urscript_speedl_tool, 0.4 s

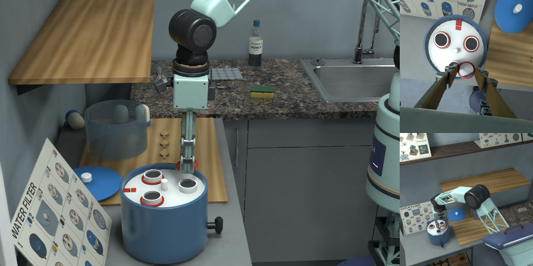R -30 734 1333, -4 100 1, -4 -2 100, 58. Camera 946, 0 45 90, 100 0 0

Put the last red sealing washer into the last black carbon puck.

speedl(in_tool([-0.003, -0.093, 0.037, 0.00, 0.00, -0.02]), a=5)
rq_move(191)
